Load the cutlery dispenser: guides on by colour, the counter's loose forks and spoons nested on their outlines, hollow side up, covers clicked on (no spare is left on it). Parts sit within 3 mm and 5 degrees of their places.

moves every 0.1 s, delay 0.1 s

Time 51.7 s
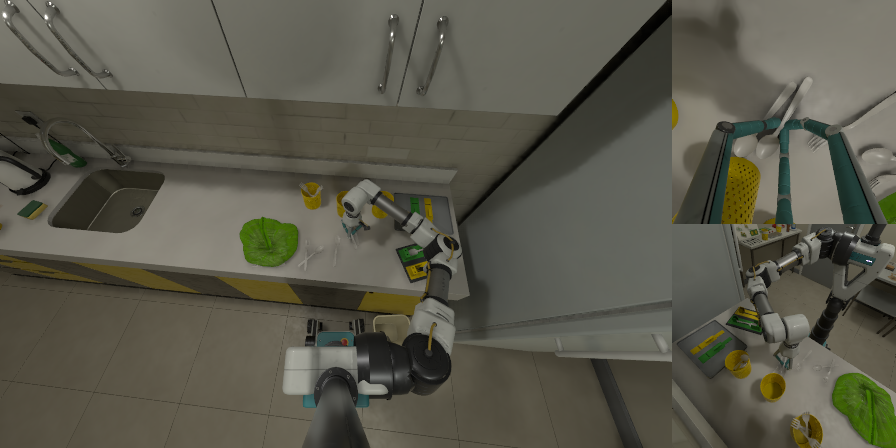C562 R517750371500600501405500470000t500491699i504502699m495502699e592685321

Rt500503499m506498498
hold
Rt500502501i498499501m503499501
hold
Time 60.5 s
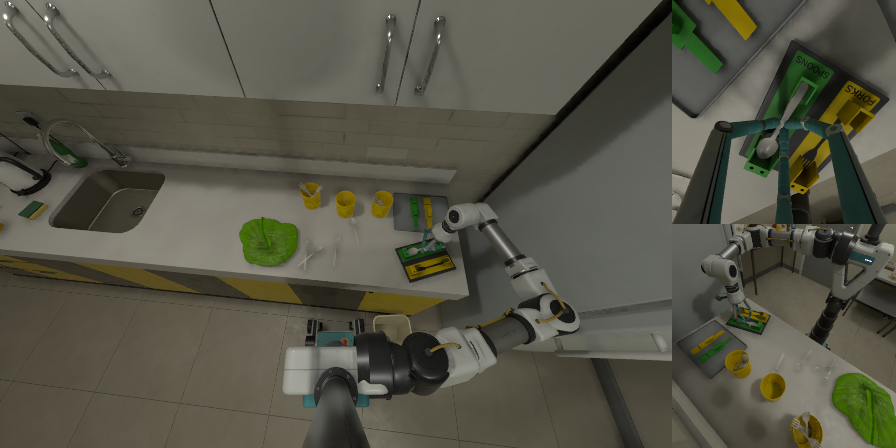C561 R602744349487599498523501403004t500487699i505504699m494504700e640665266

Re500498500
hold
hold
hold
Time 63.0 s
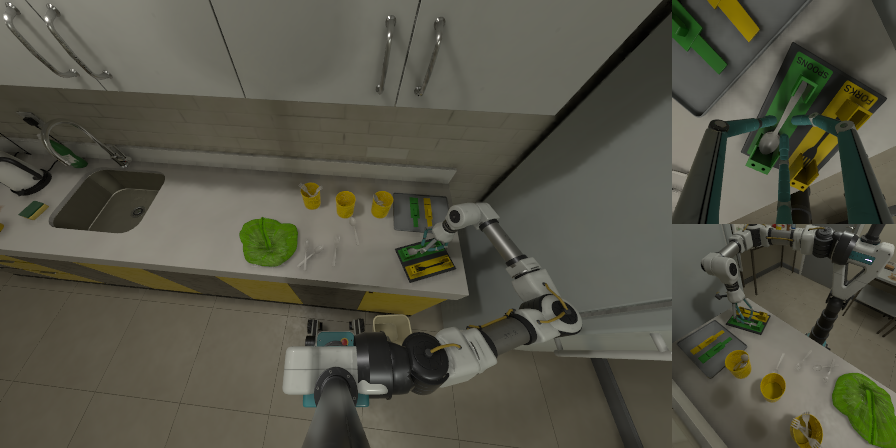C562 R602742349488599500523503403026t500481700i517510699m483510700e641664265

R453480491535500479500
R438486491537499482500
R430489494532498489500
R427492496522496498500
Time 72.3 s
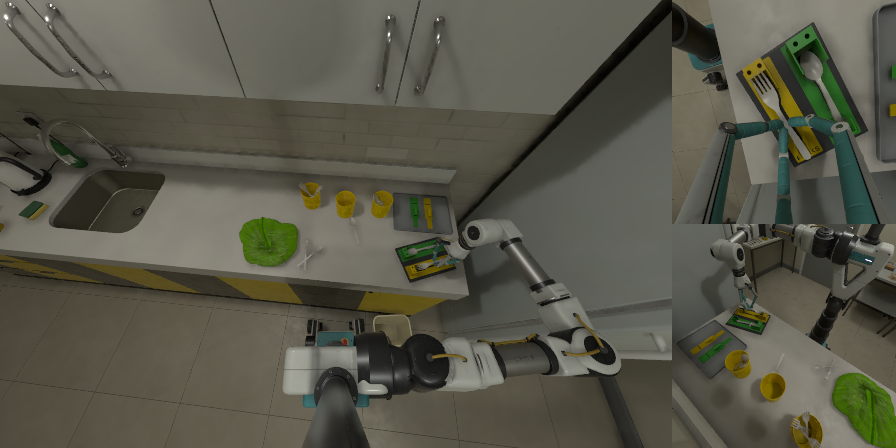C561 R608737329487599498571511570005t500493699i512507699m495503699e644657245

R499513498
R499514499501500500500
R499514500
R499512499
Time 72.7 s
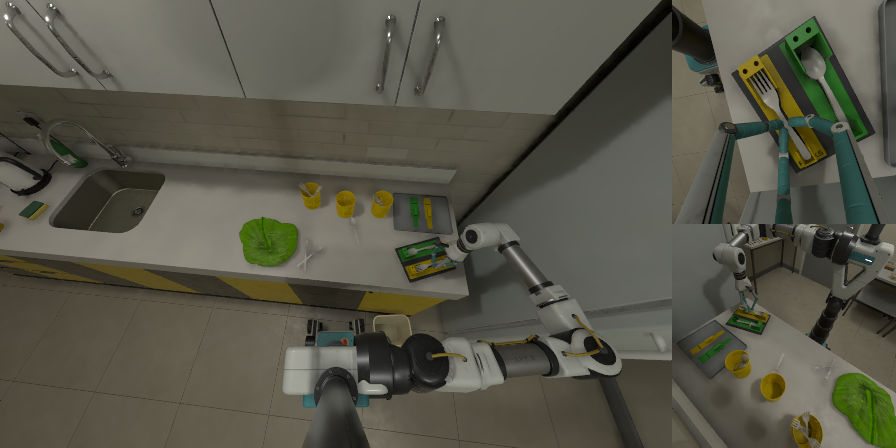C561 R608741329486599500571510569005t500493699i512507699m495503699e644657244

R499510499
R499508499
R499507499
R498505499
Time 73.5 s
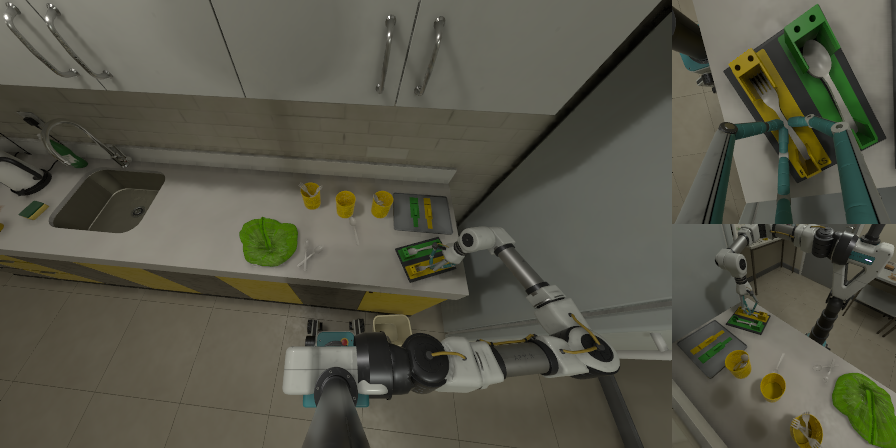C561 R608747329486599500571510569005t500493699i512507699m495503699e644658245

hold
hold
Rt500501500i496498498m503500499
Rt500499500i500500501m500500501
Ri501500500m499500500
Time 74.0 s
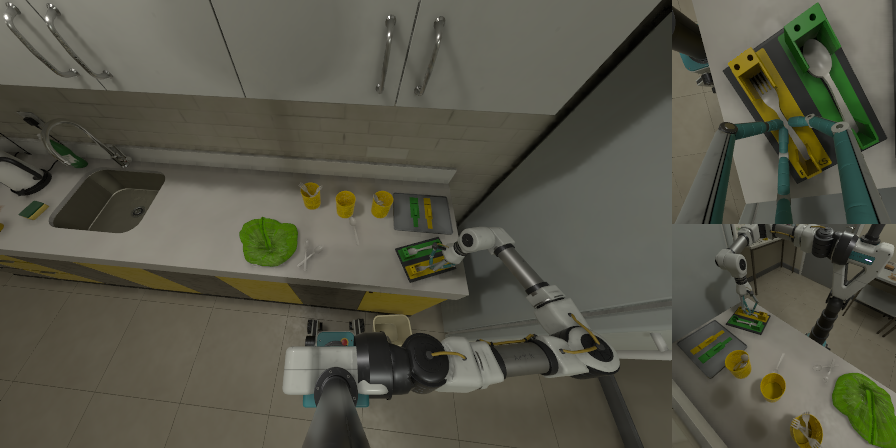C561 R608747329486599500571510569006t500493699i512507699m494503699e644658245

Rt500498500i501501500m499501500
Rt500498500i501501499m498502499
Rt500497500i502501500m497502500
Rt500492500i506503500m491506500
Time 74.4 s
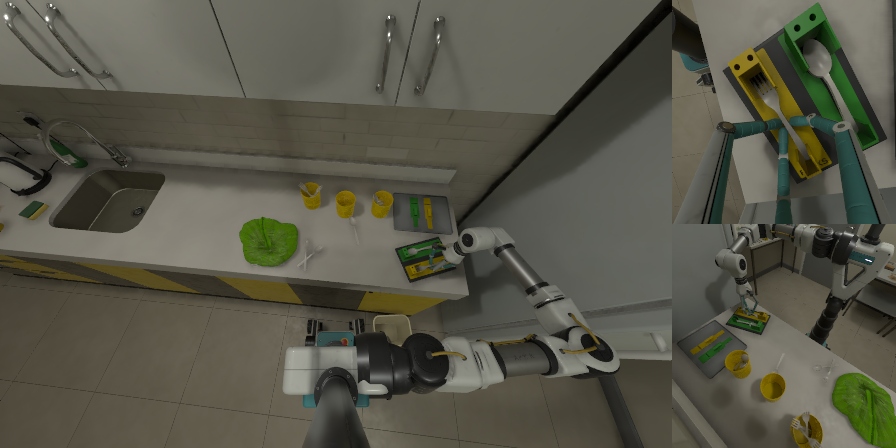C561 R608747329486599500571510569009t500491699i514508699m493503699e644658245

Rt500492500i505503500
Rt500494501i502501500
Ri498499500
Ri498499500
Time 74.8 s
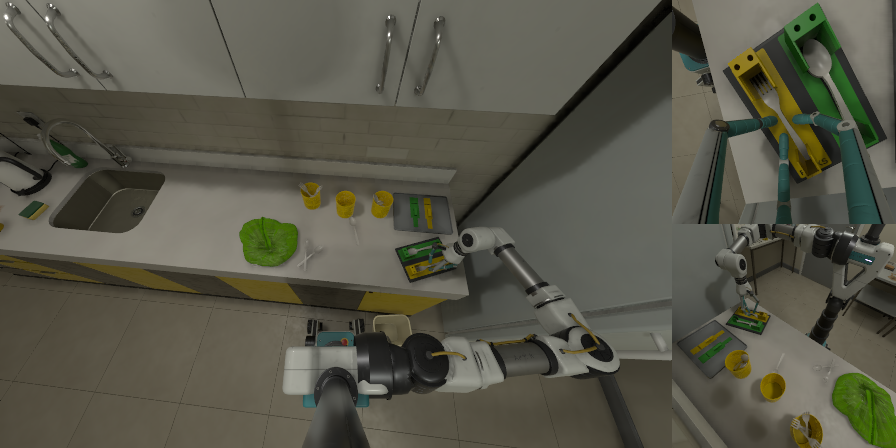C561 R608747329486599500571510569026t500482699i519511699m484509699e644658245

Rt500499500m499501501
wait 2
R499491499
R497482499m498501500
R488471500
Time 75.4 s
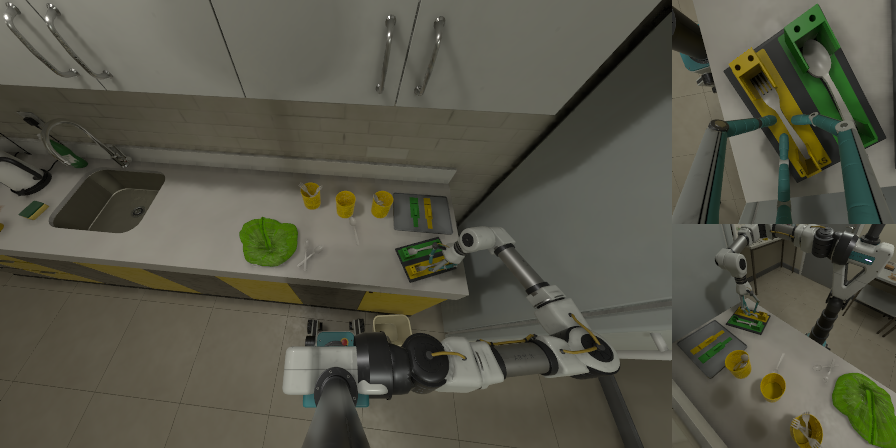C561 R608747329486599500571510569026t500480700i517510699m484509700e644658245

R475465501501500499500m499500500
R456469503506500495500m501500500
R440476504512502490500m501500500
R429484504517505488500
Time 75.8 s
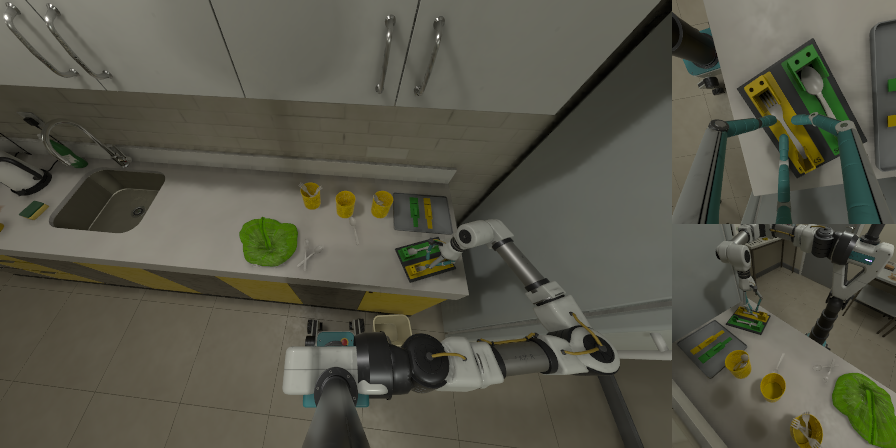C561 R599736330489599504572505570026t500480700i517510699m483510699e644657246

R425488504519509489500
R425492505518513494500e493502544
R426494505516516499500e488502553
R427495506514519504500e484500559
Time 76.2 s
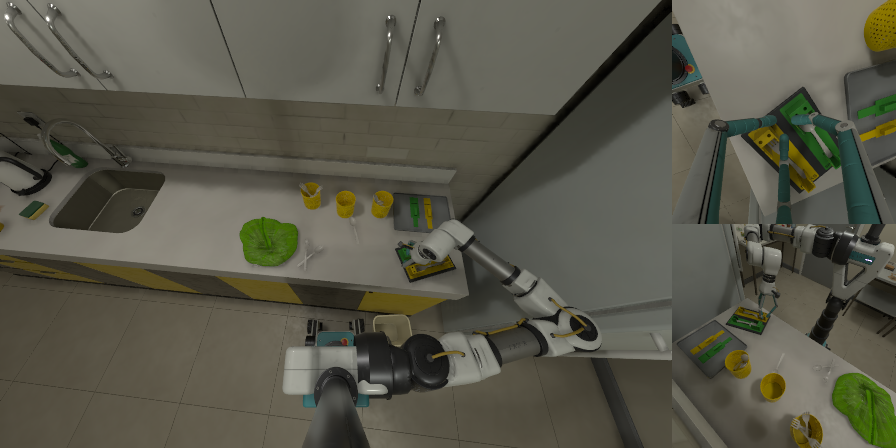C561 R579733333502597522577484562026t500480700i517510699m483510699e643659258

R428496505511521509500
R428496506509523513500
R429497506506524517500
R429498506505525519500
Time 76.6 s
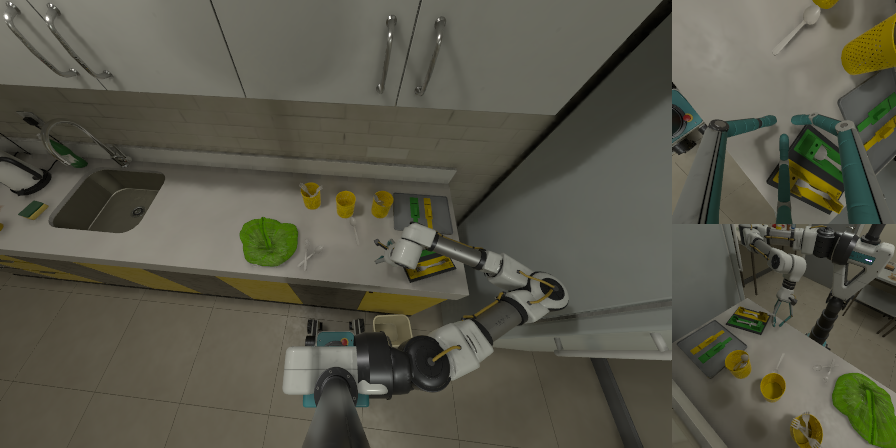C561 R554731336502593536590483540026t500480700i517510699m483510699e636660280

R429499507505525521500
R429500506506526523500e467516545
R429501506505526525500e465519540
R429501506503527527500e463523536
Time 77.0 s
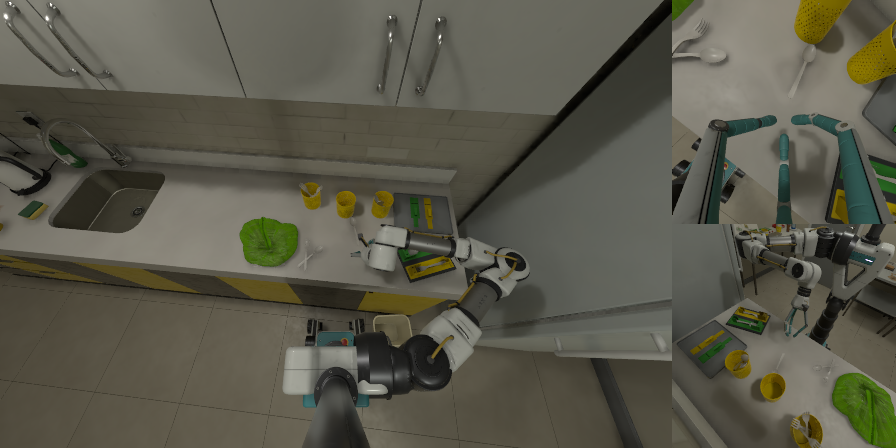C562 R527731339490589544599507507026t500480700i517510699m483510699e623665300

R429502506500527527500e460528534
R429502507496527526500e455530533
R429502509490528524500e449530532
R428502511482529519500
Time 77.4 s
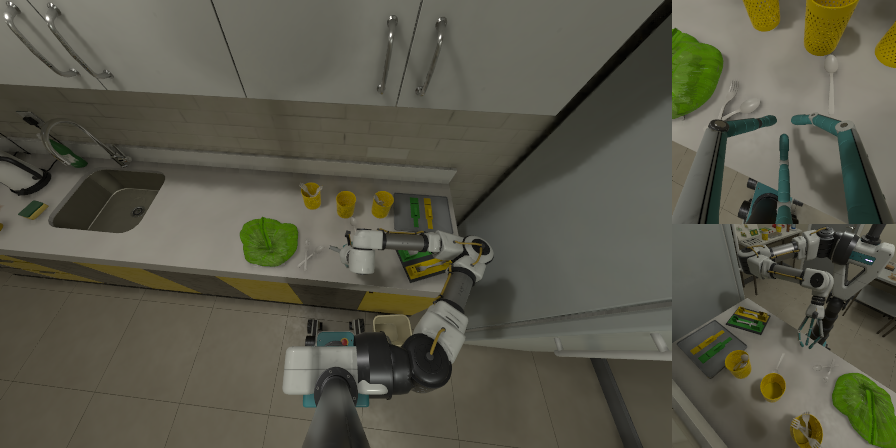C561 R505732342479585548592533480026t500480700i517510699m483510699e608673314

R428503512475530513500
R429505512468531504500
R432506512465531496500
R441508511466527489500
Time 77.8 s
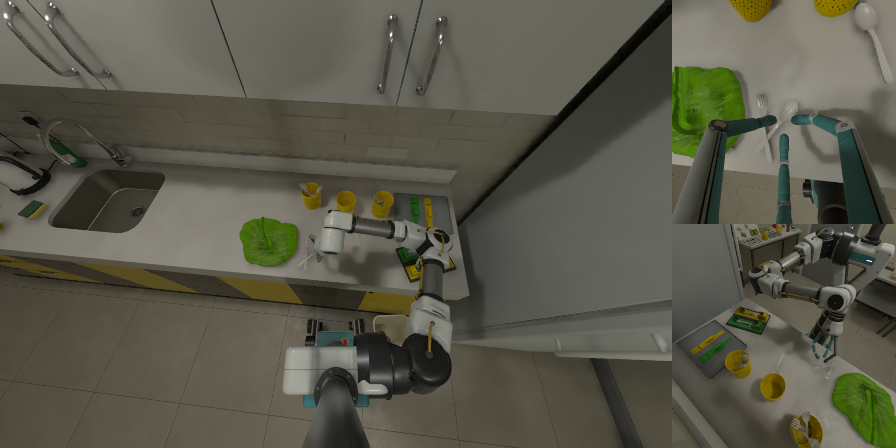C562 R479734346481594528569533435026t500480700i517510699m483510699e583682326

R452509509470522486500e416492516
R470511505479514488500e443488509
R485512503489508493500e471490504
R496510500496503497500e491496501
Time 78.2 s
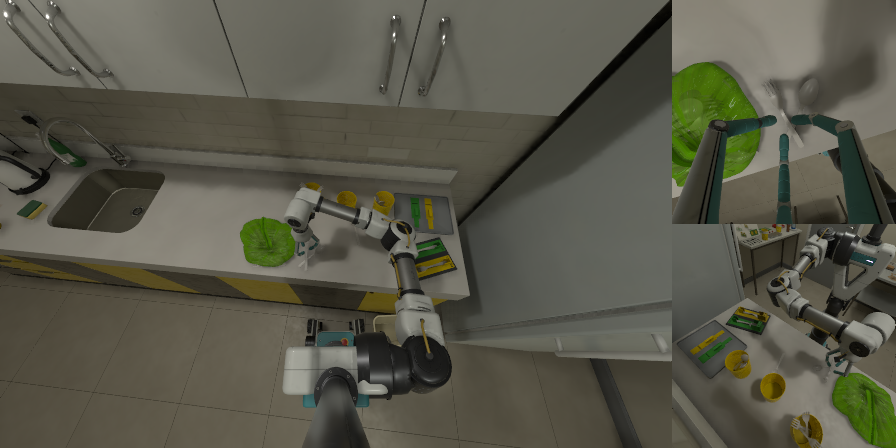C562 R466738346499600497553498415026t500480700i517510699m483510699e555680332

R500506500
hold
hold
hold
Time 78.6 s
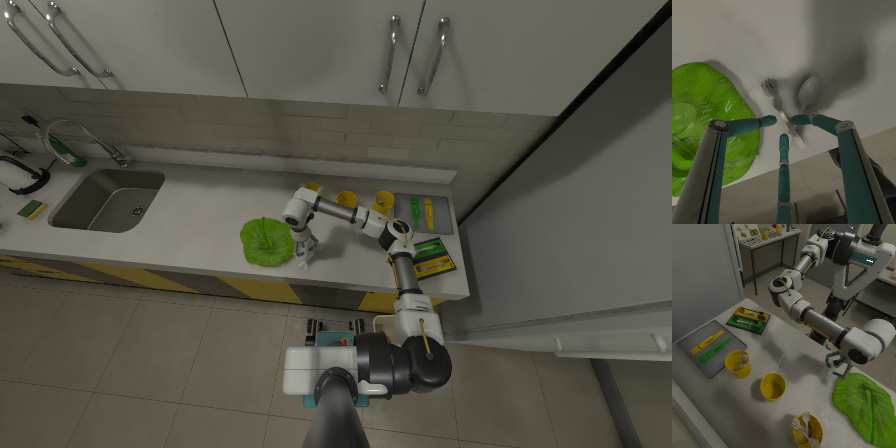C562 R465740347500600495551496414026t500480700i517510699m483510699e552679333

R499499499
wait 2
R498503498501500499500t500503499i497498499m503498499
R498508498501500497500t500507498i491495497m508495497
R496513496502501495500t500502499i498499499m502498499
R495516496502501493500t500498501i502502501m497501501
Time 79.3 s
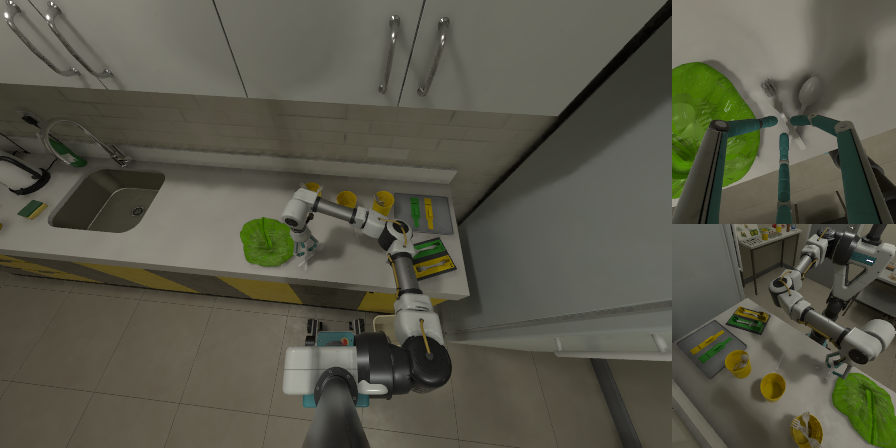C562 R465741346501600496551496414019t500484699i513508698m487508698e551680333

R495518496501501494500i505503502
R497518497
R499515498
R500511499
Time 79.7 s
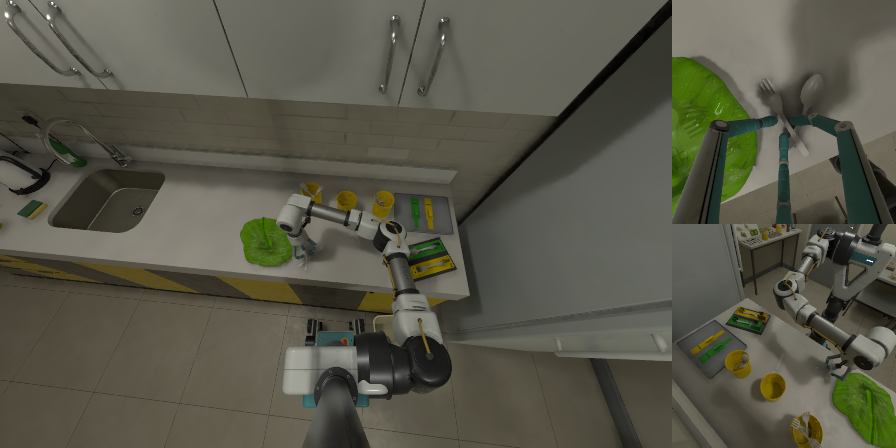C562 R465747346507600497550494414023t500482699i516509699m484509699e547681333

R500507499
hold
hold
hold
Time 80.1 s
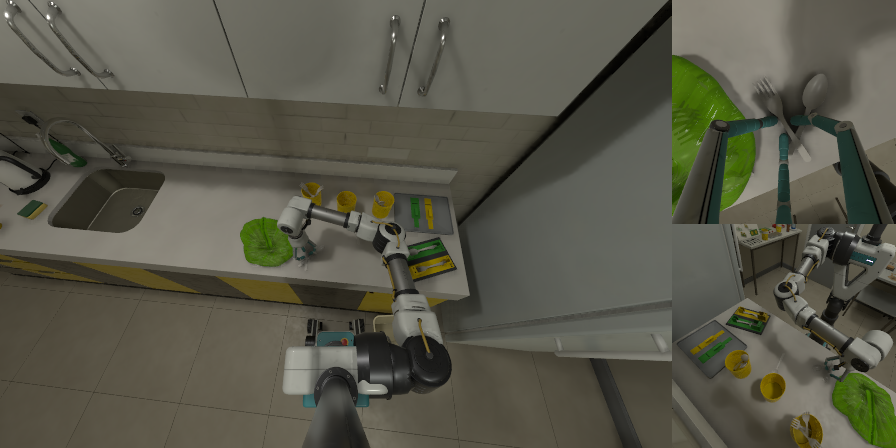C562 R465750346507600497550494414024t500482699i516509699m484509699e547682332

R500497499t500505500i496498500m504498500
R500496499
R500495499t500505500i496498500
Rt500505500i496497500m504498500
Rt500505500i496497500
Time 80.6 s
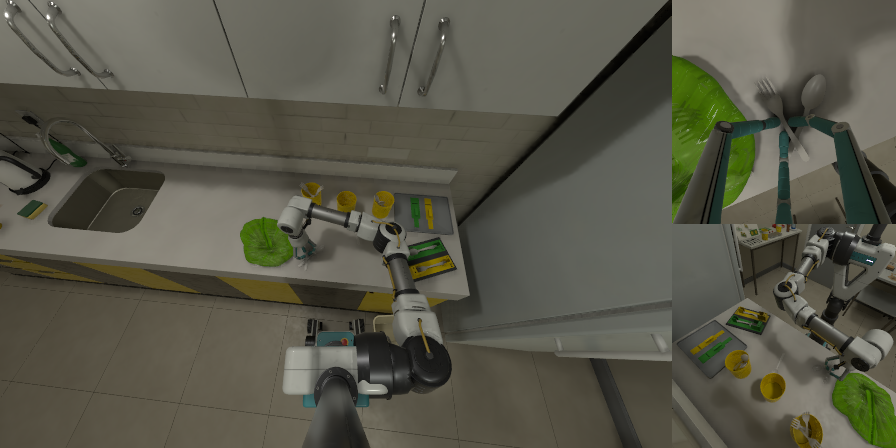C562 R465750346507600497550494414014t500488699i512507699m488507699e547682332

Rt500505500i496497500m504498500
Rt500505500i500500499m504498500
Rt500500499i500500499m504498500
Rm505498500
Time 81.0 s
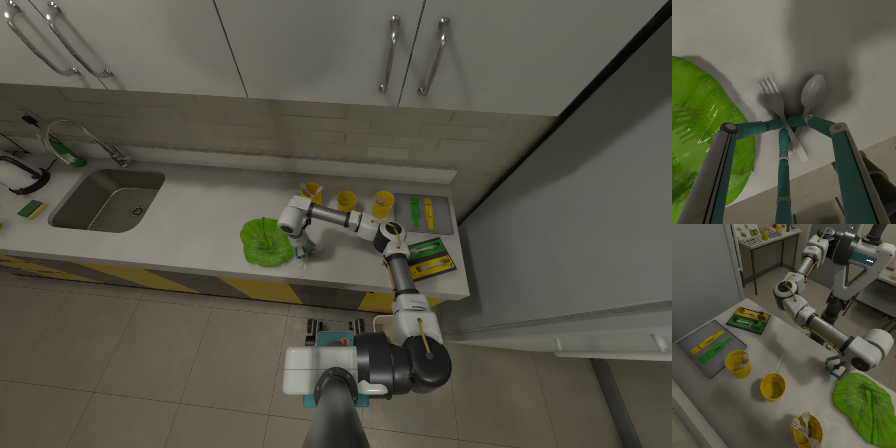C562 R465749346507600497550494414008t500493700i512507700m491504700e547682332

Rt500498500i499499500m505498500
Rm505498500
Rt500503499i494497498m505498498
Rt500505498i491496497m506497497
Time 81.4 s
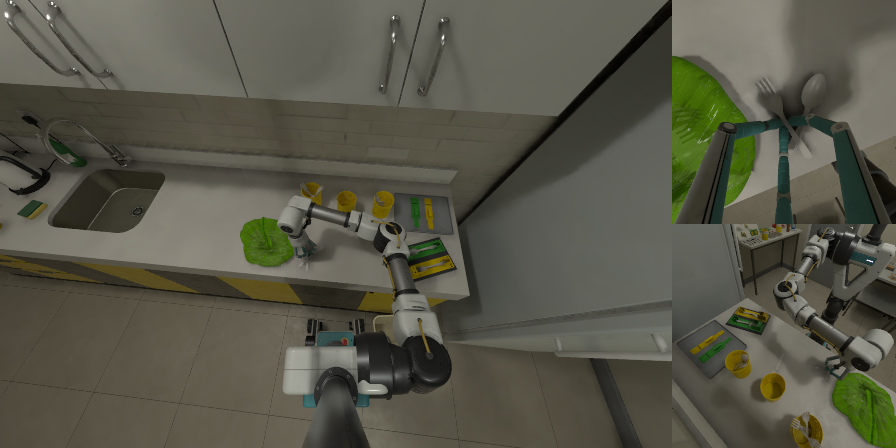C562 R465749346507600497550494414007t500491700i513507700m495502700e547682332

hold
Rt500505499i491496497m507497497
hold
hold
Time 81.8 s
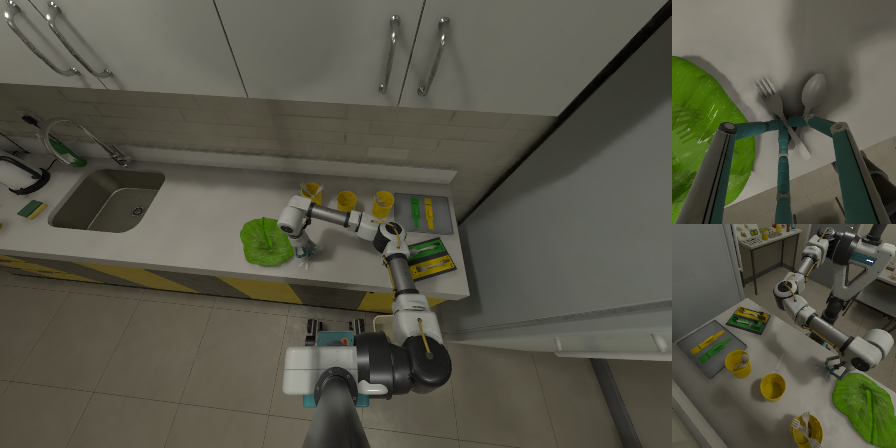C562 R465749346507600497550494414004t500493699i511506700m495502699e547682332

R499491499
R501482499502500501500
R509470497507497506500
R520464494514493511500
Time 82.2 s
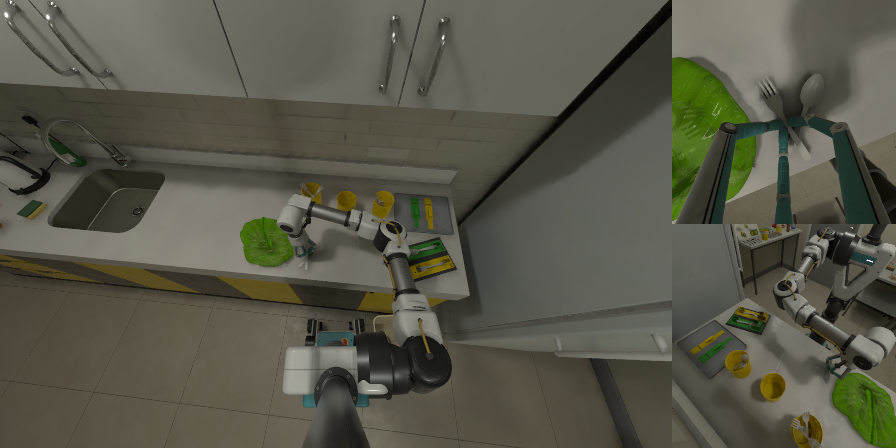C562 R465746345507600498550495414004t500493699i511506700m495502699e547681333

R536465491522488516500
R548472488528484518500
R559479486531481515500
R564484484531478510500
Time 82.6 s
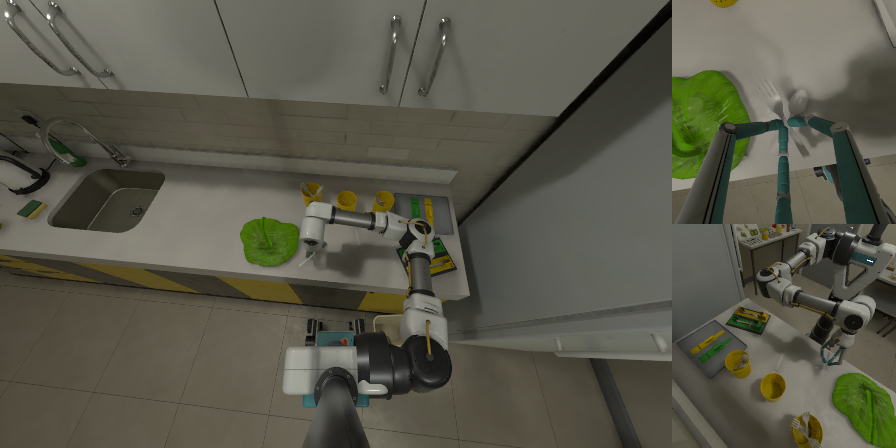C562 R475736345490598520558521422004t500493699i511506700m495502699e570677332

R567487483527478501500
R567488485521478492500
R566489487513479485500
R565491489506479480500
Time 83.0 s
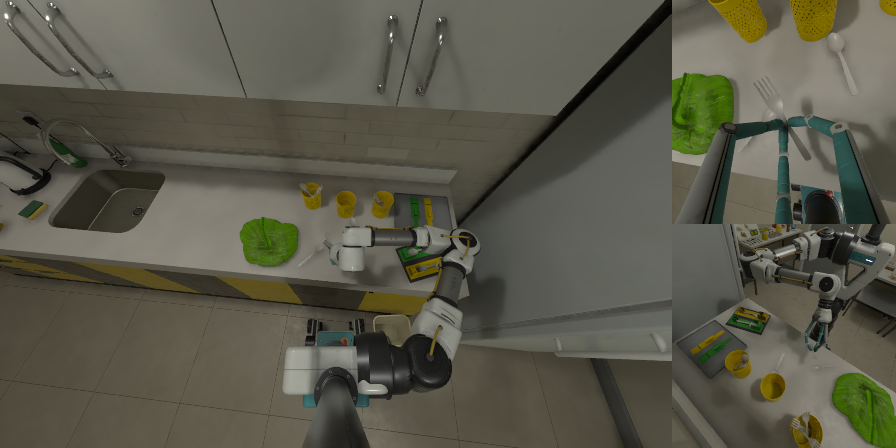C562 R498730342477585548576547454004t500493699i511506700m495502699e600673320

R565492491500480478500
R566493492496480476500
R567494492494479477500
R567494491494478478500e544479450
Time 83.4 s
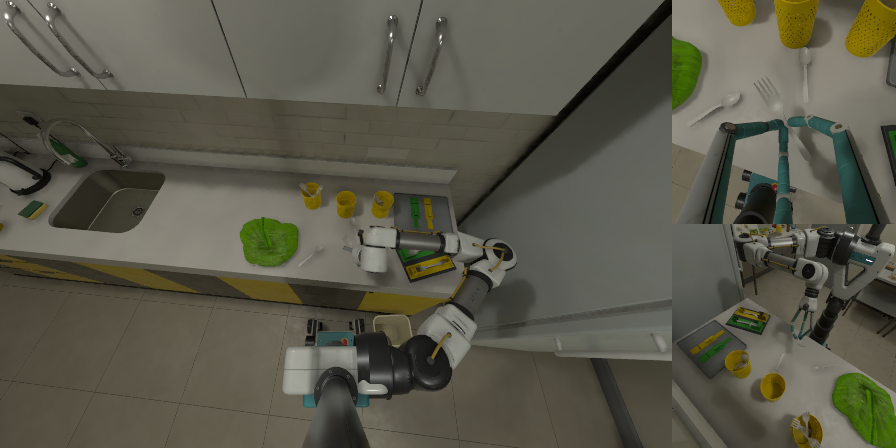C561 R522728339488589544594525475004t500493699i511506700m495502699e617664307

R567495491494478480500e542484445
R567496491495478481500e540487441
R567498491496478482500
R567499491496477482500
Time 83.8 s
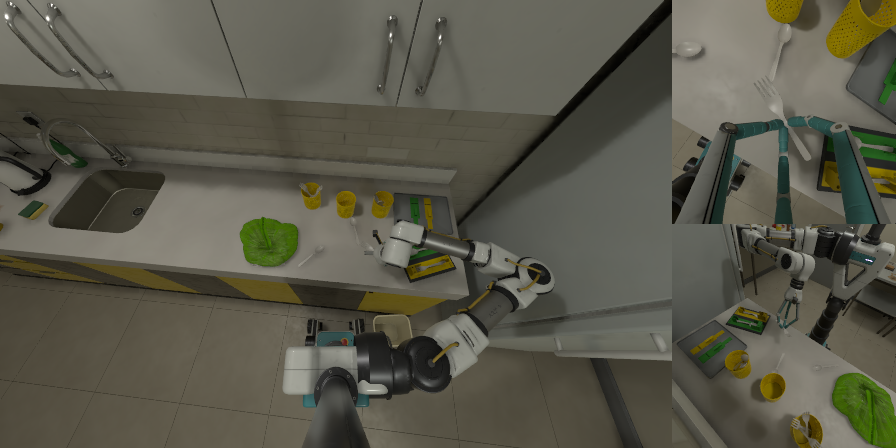C561 R546727336498593536600502500004t500493699i511506700m495502699e631659290

R567500490497477483500
R567500491497477483500
R568501491496477484500
R568502491493476485500
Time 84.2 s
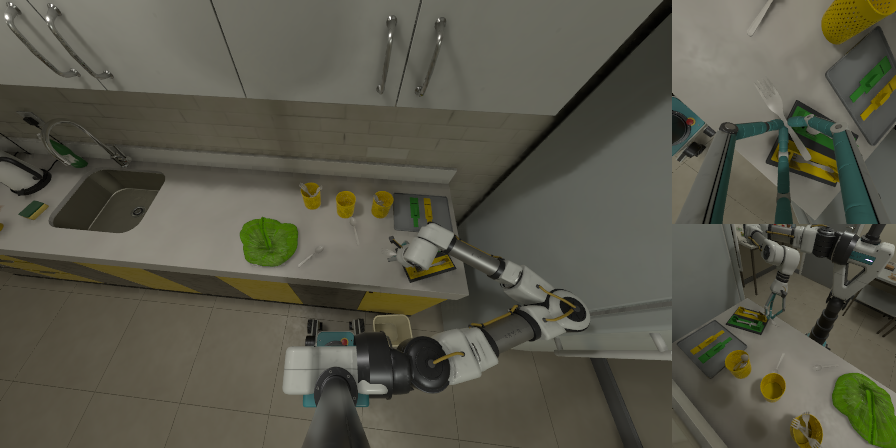C561 R567728333506594534596485524004t500493699i511506700m495502699e641657268

R568504492488476489500
R568505494482476494500
R564508496478477500500
R557511497475479507500
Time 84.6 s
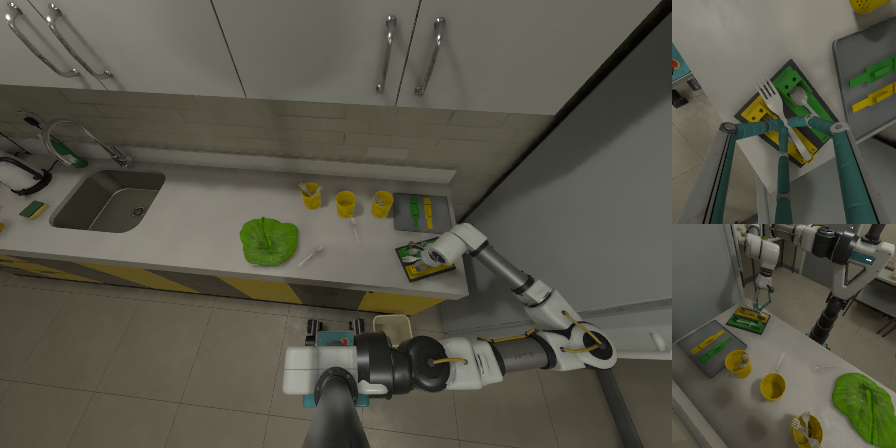C561 R591729331510596524583478551004t500493699i511506700m495502699e644657249

R540513498480485508500
R523514499488491506500
R508510499495496502500
R500506499
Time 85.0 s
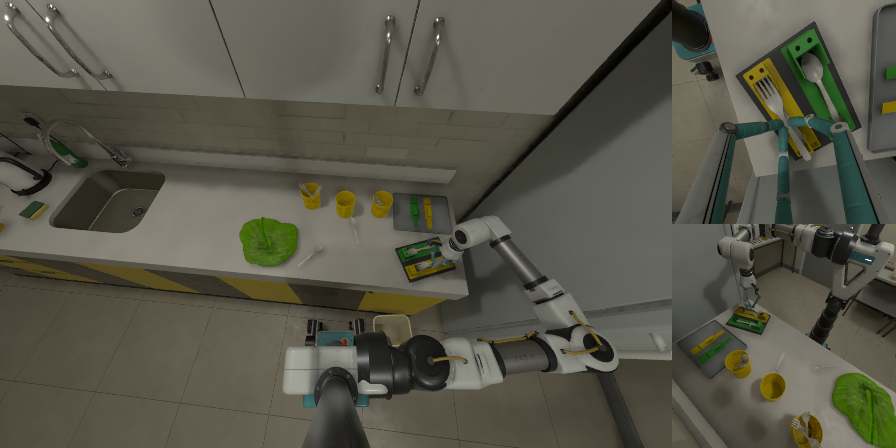C561 R606735328499600501571500570004t500493699i511506700m495502699e644657247

hold
hold
hold
hold
hold
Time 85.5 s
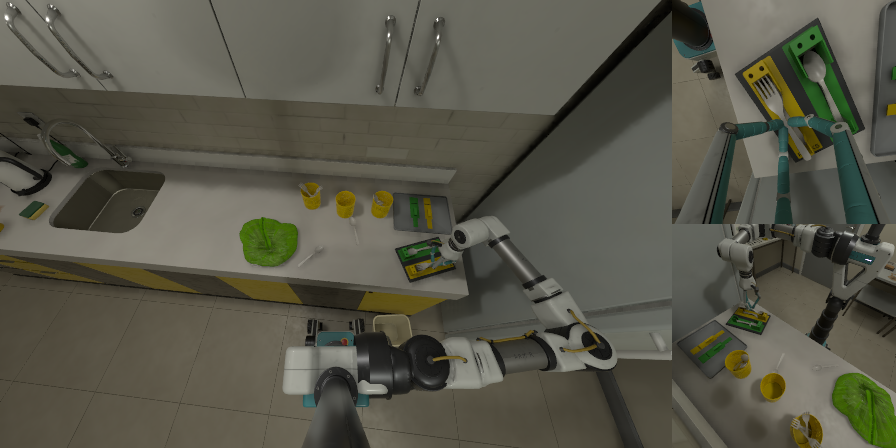C561 R606736328500600500571500571004t500493699i511506700m495502699e644658248

R499498499500500501500
hold
R499498499
hold
hold
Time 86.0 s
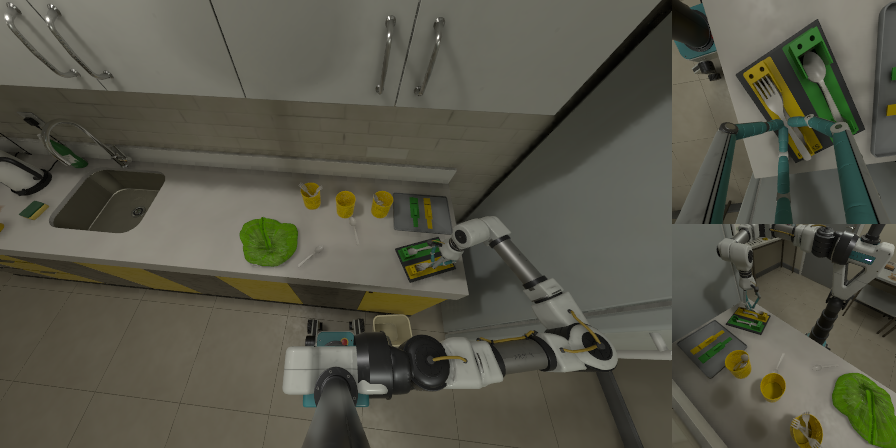C561 R606736328499600500571501571004t500493699i511506700m495502699e644658248

R499502500500499500500
R499506499500498500500
R499511499
R499514499500498500500
R498515499
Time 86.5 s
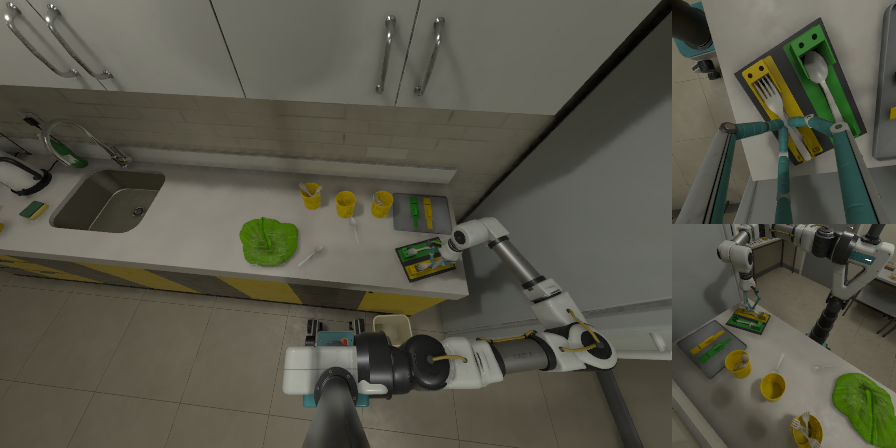C561 R606739328499600500570501572004t500493699i511506700m495502699e644658248

R498514499
R498511499
R499509499
R499506499
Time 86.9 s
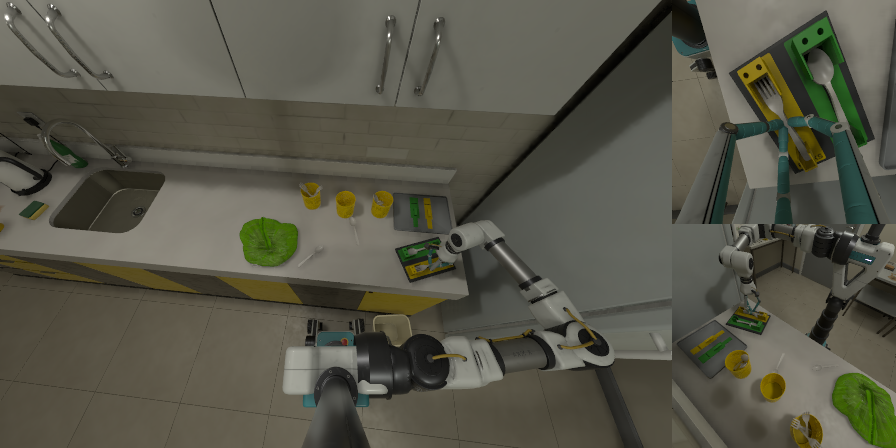C561 R606744328499600500569501572004t500493699i511506700m495502699e644658249

R499505499
hold
R499501499
hold
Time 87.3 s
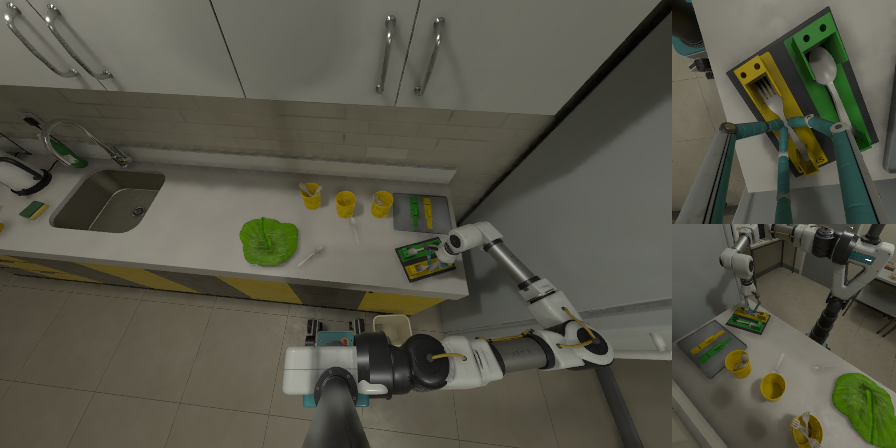C561 R606746328499600500569501572004t500493699i511506700m495502699e644659249

hold
R499499499
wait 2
Rt500503499i493496498m505498498
Rt500497500i497499499m499502499
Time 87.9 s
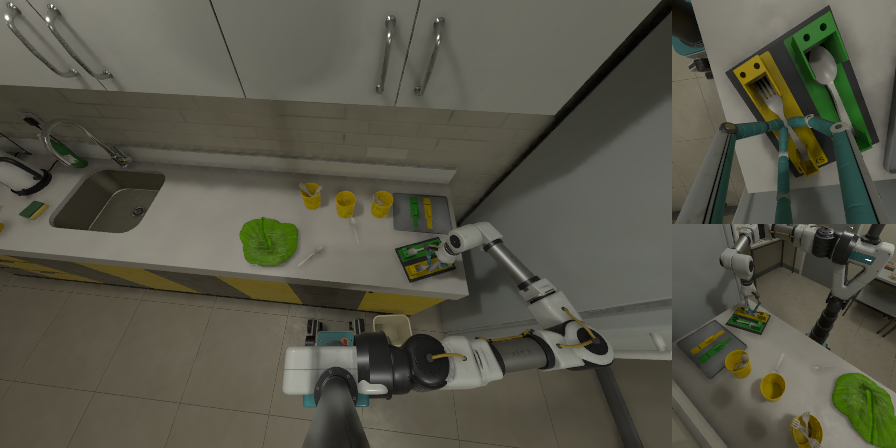C561 R606746328499600500569501572004t500493699i511506700m495502699e644659249

Rt500491501i502502500m492506500
Rt500490501i504502500m490507501
Rt500492501i505502500m490507501
Rt500497500i503501500m495503500
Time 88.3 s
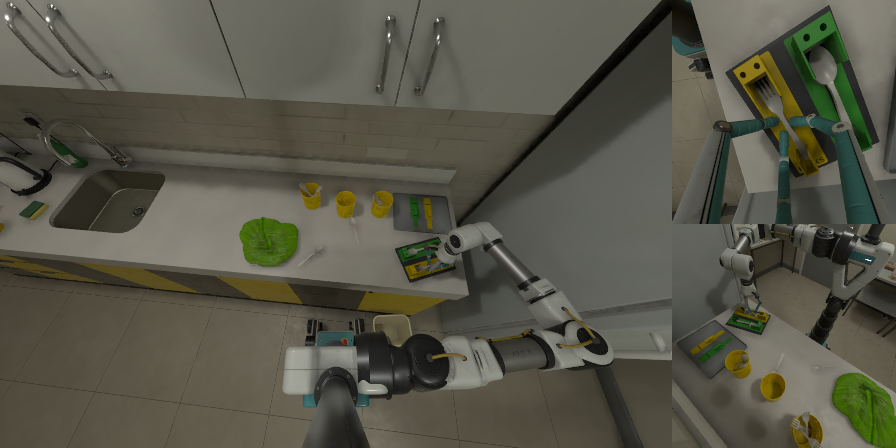C561 R606746328499600500569501572016t500485700i513508700m488507699e644659249

Rm499501500
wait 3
R499490499
R497481499501500499500
R487471498507499495500
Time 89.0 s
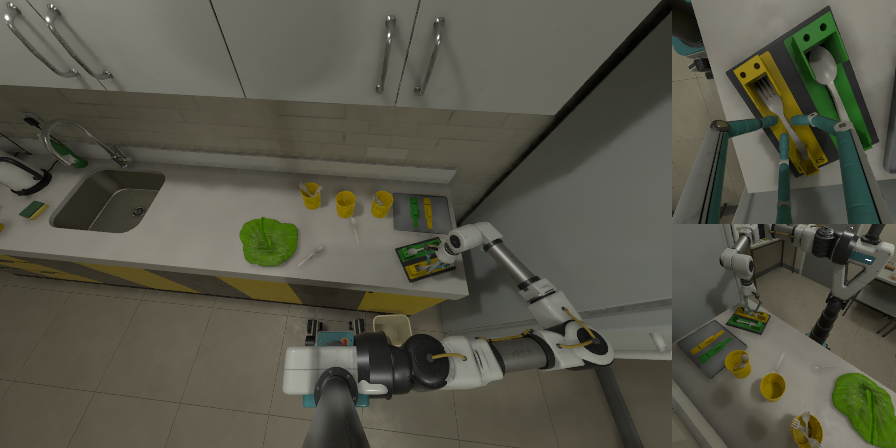C561 R606745328499600500569501572024t500482700i516509700m484509700e644659249

R472467498514498491500
R453472498521496489500
R438479500524495489500
R429487501520494494500
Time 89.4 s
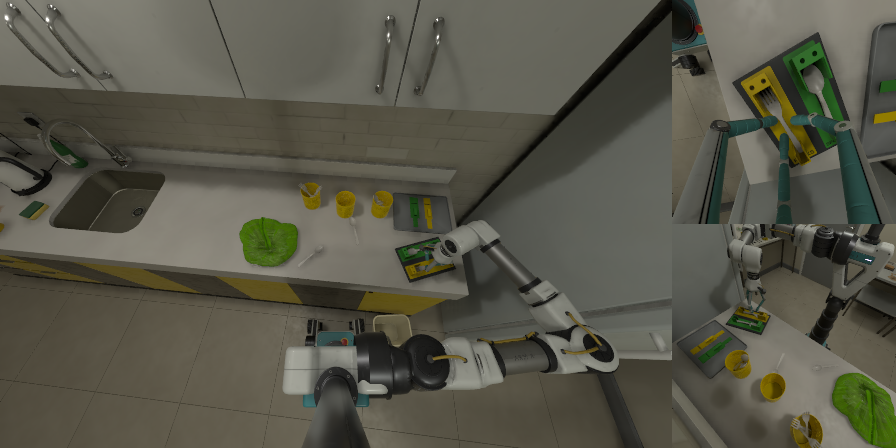C561 R599736329507599513567486573024t500482700i516509700m484509700e644657247

R426491503514493498500e495502542
R427493505506493503500e490502553
R428494506502493505500e486498559
R428495505500493506500
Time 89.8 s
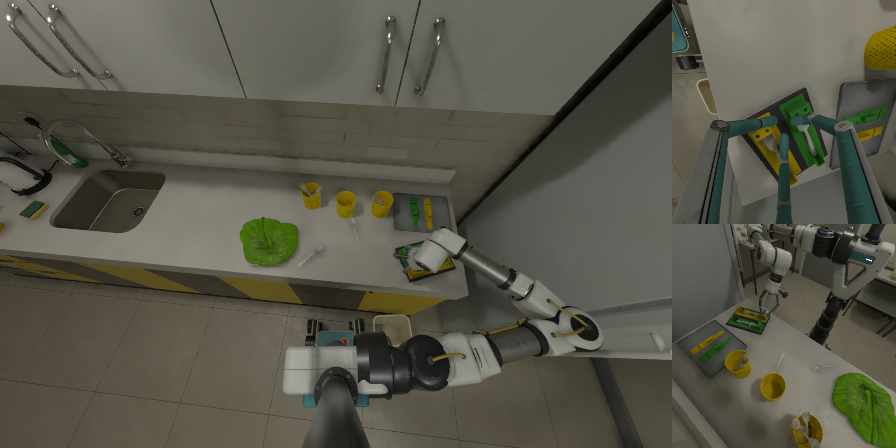C561 R575732332510594533560468573024t500482700i516509700m484509700e642658261

R428496505500492506500
R428497504501492505500
R428498505503492506500
R428500504505492506500
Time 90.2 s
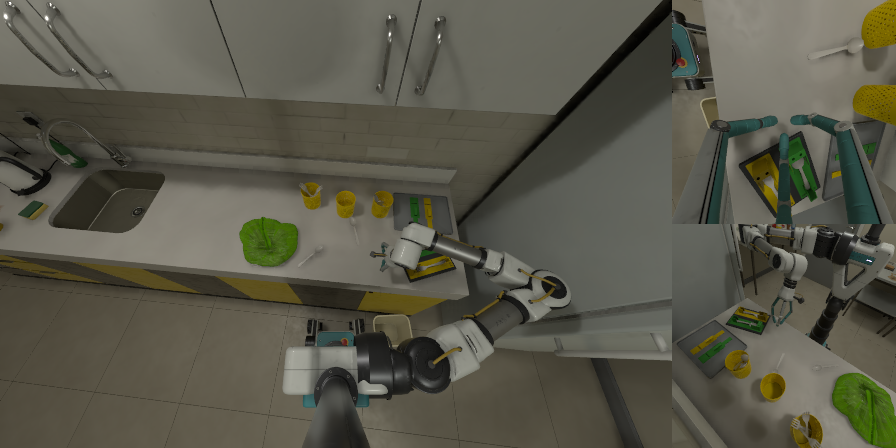C561 R554730333502594533556472578024t500482700i516509700m484509700e634658284

R428500504507492507500
R428501503508492508500e462507546
R428501504509492509500
R428503504509492510500
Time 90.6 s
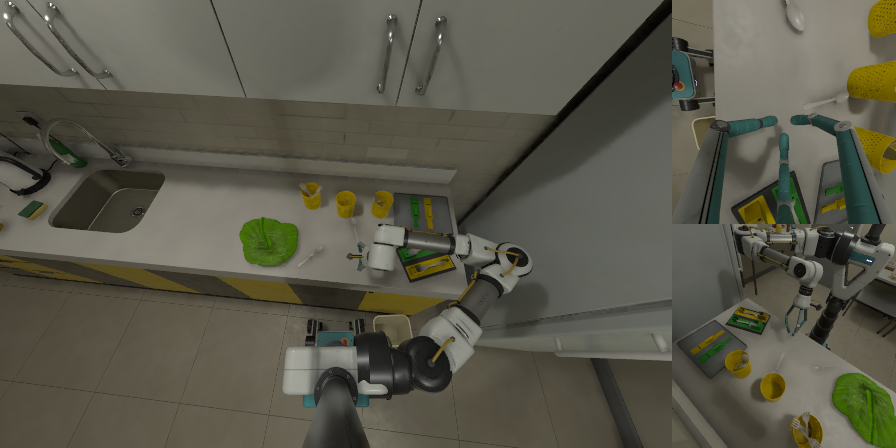C561 R529730336492592538551471581024t500482700i516509700m484509700e620660304

R428503504508492509500
R428503505502493505500
R427504507495493499500
R425505510485494490500
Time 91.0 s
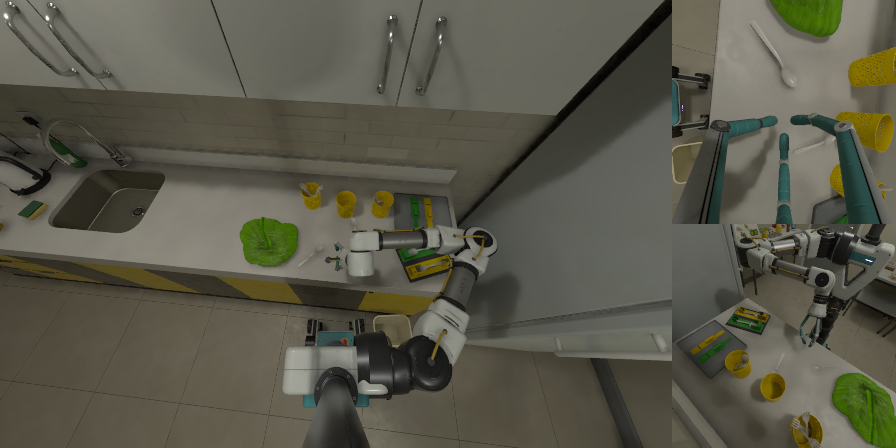C561 R501732338479587545546468583024t500482700i516509700m484509700e603664319

R425507511479495482500
R431509510475496476500
R441512507476497474500
R461513503483499480500
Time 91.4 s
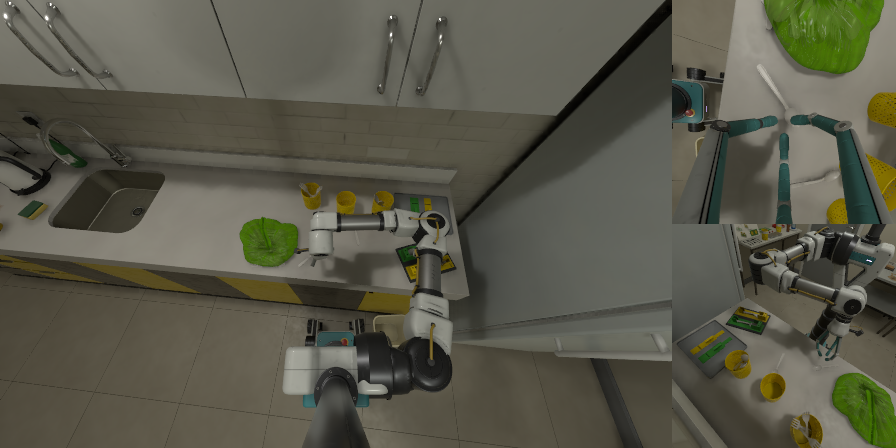C562 R478735341492597524536480591024t500482700i516509700m484509700e570664333

R480513501491500489500
R494510500497500496500
hold
hold
